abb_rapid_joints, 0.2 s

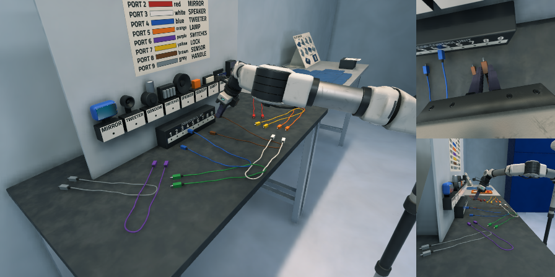R joints -4 99 100 79 -76 -68 -65, 830 -373 84, 45 -12 -89, -27 -96 0, 12. Torso joints 644. Base. Camera 572 601 497, 27 -84 -47, -96 -29 -4
MoveAbsJ [-3.8,99.4,100.4,79.4,-76.0,-68.3,-64.8], vmax, fine, tool0;
g_MoveTo 11.9;
Set_torso [644.2];
Set_base [0.0,0.0,0.0];

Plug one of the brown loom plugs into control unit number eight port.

MoveAbsJ [-4.4,98.5,99.5,78.8,-76.6,-66.5,-58.4], vmax, fine, tool0;
g_MoveTo 0.0;
